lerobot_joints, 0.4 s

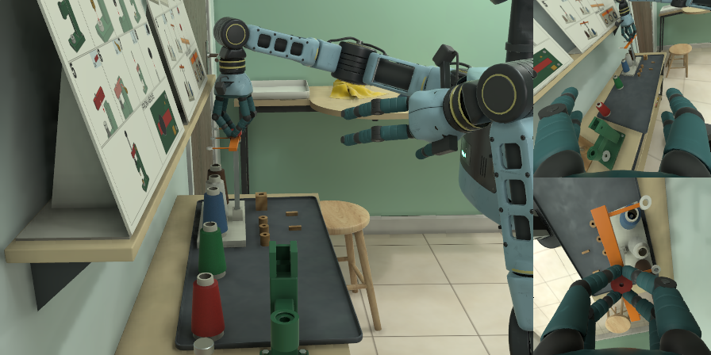R joints 101 44 -84 63 91 -106 37, 569 -333 246, 0 0 -100, 95 -30 0, 0, tips 20 -6 130, 19 7 130, -19 8 130, -19 -8 130. L joints 24 45 39 138 -67 100 -109, 333 229 383, 48 -77 -42, -87 -39 -29, 112, tips 19 66 131, 19 -66 131, -19 -66 131, -19 66 131. Torso joints 630. Base. Camera 519 1091 621, -1 -94 -33, -100 2 -2
{"right_j1.pos": 101.3, "right_j2.pos": 43.8, "right_j3.pos": -83.8, "right_j4.pos": 62.8, "right_j5.pos": 91.2, "right_j6.pos": -106.1, "right_j7.pos": 37.4, "right_grip.pos": 0, "right_thumb_x.pos": 19.5, "right_thumb_y.pos": -6.0, "right_thumb_z.pos": 130.0, "right_index_x.pos": 18.6, "right_index_y.pos": 6.6, "right_index_z.pos": 129.9, "right_middle_x.pos": -18.6, "right_middle_y.pos": 8.1, "right_middle_z.pos": 130.1, "right_ring_x.pos": -18.6, "right_ring_y.pos": -7.8, "right_ring_z.pos": 129.9, "left_j1.pos": 23.8, "left_j2.pos": 44.9, "left_j3.pos": 39.4, "left_j4.pos": 137.9, "left_j5.pos": -67.5, "left_j6.pos": 99.8, "left_j7.pos": -108.9, "left_grip.pos": 100, "left_thumb_x.pos": 18.6, "left_thumb_y.pos": 66.0, "left_thumb_z.pos": 131.1, "left_index_x.pos": 18.6, "left_index_y.pos": -66.2, "left_index_z.pos": 131.0, "left_middle_x.pos": -18.6, "left_middle_y.pos": -66.2, "left_middle_z.pos": 131.0, "left_ring_x.pos": -18.6, "left_ring_y.pos": 66.0, "left_ring_z.pos": 131.1, "t1.pos": 629.5, "forward.pos": 0.0, "left.pos": 0.0, "turn_left.pos": 0.0}

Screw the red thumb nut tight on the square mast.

{"right_j1.pos": 101.4, "right_j2.pos": 43.9, "right_j3.pos": -83.8, "right_j4.pos": 62.9, "right_j5.pos": 91.2, "right_j6.pos": -106.1, "right_j7.pos": 37.5, "right_grip.pos": 16, "right_thumb_x.pos": 18.5, "right_thumb_y.pos": -17.9, "right_thumb_z.pos": 130.9, "right_index_x.pos": 18.6, "right_index_y.pos": 18.1, "right_index_z.pos": 130.8, "right_middle_x.pos": -18.6, "right_middle_y.pos": 17.8, "right_middle_z.pos": 131.1, "right_ring_x.pos": -18.6, "right_ring_y.pos": -18.0, "right_ring_z.pos": 131.0, "left_j1.pos": 23.8, "left_j2.pos": 44.8, "left_j3.pos": 39.5, "left_j4.pos": 137.9, "left_j5.pos": -67.5, "left_j6.pos": 99.9, "left_j7.pos": -108.9, "left_grip.pos": 100, "left_thumb_x.pos": 18.6, "left_thumb_y.pos": 66.1, "left_thumb_z.pos": 131.0, "left_index_x.pos": 18.6, "left_index_y.pos": -66.2, "left_index_z.pos": 131.0, "left_middle_x.pos": -18.6, "left_middle_y.pos": -66.2, "left_middle_z.pos": 131.0, "left_ring_x.pos": -18.6, "left_ring_y.pos": 66.2, "left_ring_z.pos": 131.0, "t1.pos": 629.6, "forward.pos": -0.2, "left.pos": 0.0, "turn_left.pos": 0.0}
